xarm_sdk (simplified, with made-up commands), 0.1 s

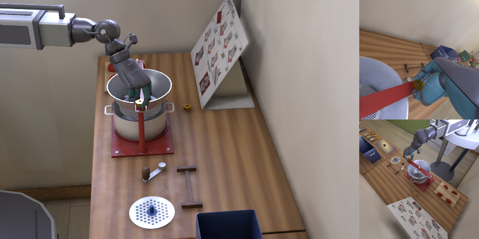R 645 -259 196, 1 0 -100, 56 -83 0, 20, tips 12 30 121, 24 63 122, 6 67 123, -8 29 64, -17 31 56. Base. Camera 460 -1678 1142, 17 80 -58, 98 -21 0
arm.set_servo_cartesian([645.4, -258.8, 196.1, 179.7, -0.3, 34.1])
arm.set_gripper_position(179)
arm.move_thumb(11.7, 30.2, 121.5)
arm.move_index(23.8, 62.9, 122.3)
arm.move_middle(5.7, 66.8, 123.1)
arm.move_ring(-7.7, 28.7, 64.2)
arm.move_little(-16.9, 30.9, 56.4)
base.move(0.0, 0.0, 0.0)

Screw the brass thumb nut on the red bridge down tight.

arm.set_servo_cartesian([644.5, -259.3, 196.5, 179.9, -0.2, 23.3])
arm.set_gripper_position(43)
arm.move_thumb(20.3, 59.3, 108.2)
arm.move_index(21.7, 51.0, 118.8)
arm.move_middle(5.0, 49.1, 115.2)
arm.move_ring(-7.9, 29.3, 63.0)
arm.move_little(-16.2, 30.8, 57.8)
base.move(0.1, -0.1, 0.0)
